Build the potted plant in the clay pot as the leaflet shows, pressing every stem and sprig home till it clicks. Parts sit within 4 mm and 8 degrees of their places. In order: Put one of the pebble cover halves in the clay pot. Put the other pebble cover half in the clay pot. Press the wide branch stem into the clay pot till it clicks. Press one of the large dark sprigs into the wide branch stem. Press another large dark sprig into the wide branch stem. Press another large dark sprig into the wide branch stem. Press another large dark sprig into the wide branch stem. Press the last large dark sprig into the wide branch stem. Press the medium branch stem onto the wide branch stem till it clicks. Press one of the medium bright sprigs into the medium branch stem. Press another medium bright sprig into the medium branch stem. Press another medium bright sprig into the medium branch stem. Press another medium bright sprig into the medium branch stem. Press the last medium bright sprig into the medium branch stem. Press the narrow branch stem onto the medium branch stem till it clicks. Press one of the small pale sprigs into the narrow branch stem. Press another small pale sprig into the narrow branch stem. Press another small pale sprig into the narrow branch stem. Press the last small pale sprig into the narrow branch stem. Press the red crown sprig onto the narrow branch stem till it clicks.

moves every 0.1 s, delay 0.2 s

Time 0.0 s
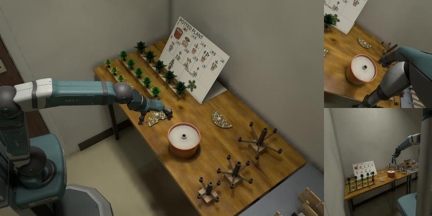C550 R490737434500600499596500529096t515488623i521606624m504606625e380669397

hold
B504500500
B515500500
B529500500
B542500500
B552500500
B558500501
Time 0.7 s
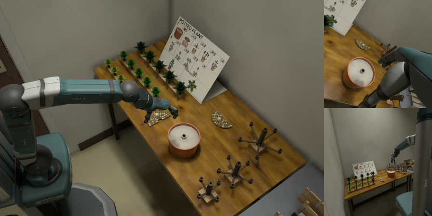C550 R499737436500600499596500529096t515488623i521606624m504606625e386669399

B560500501
B558500501
B552500500
B542500500
B529500500
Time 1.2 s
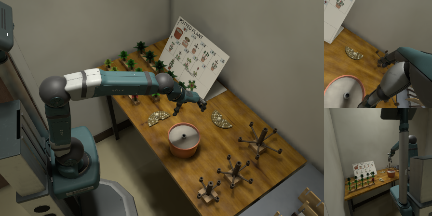C550 R528737446500600499595500530096t515488623i521606624m504606625e415669408

B516500500
hold
hold
hold
hold
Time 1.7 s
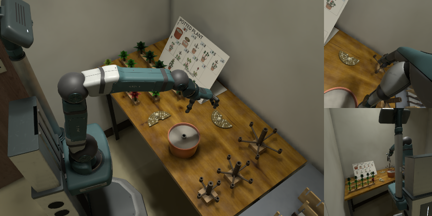C550 R538737449500600499596500530096t515488623i521606624m504606625e428669413

hold
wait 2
Ri499500500m500491500
Ri497500500m500470494
Ri495500500m501447474
Ri495500500m502450454
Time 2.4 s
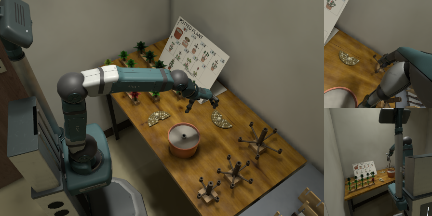C550 R538737449500600499596500530096t515488623i521606624m504604625e428669412

Rm502471457
Rm501491475
hold
hold
hold
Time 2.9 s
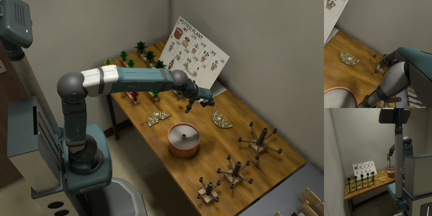C550 R538737449500600499596500530072t515488623i515605624m506544576e428669412

hold
R490504509498495499500t500503501i500494501
R479508518497489497500t500511501i500483498
R474515522495485496500t500511501i500484497
R474522523495484496500t500512500i500485489
R475526524495483495500t500509496i501487485
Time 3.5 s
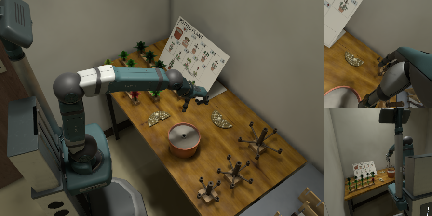C550 R533739453504600496592498540058t515495625i515592624m506544575e425668412

R475527523494483495500t500511489i501489487
R476528521494483495500t500512483i501491493
R477530521495483494500t500510486i500498499
R477531521495483494500t501511492i501497500
R477531521495484494500t499501500i500497499m500500499
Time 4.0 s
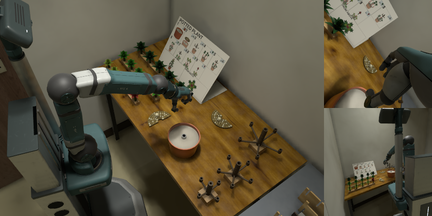C550 R520754464516598488574496567030t516514611i517573607m506544575e421668411

R478531520495484494500t501509498i502487496m500500497
R477531520495483493500t501503499i500499500m501500500
R476532520495483493500t501509497i501494499m500500499
R476533520495484494500t500499500i499506502m500500502
R476534521496484494500t500498500
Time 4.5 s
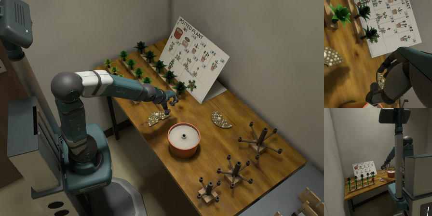C550 R509771474533593485549496587017t517523606i518567606m507544573e423668413

R475534521496484493500t500497501m500500501
R475531520497485494500
R477527519498487495500
R481521516498489496500
R485515512499492498500
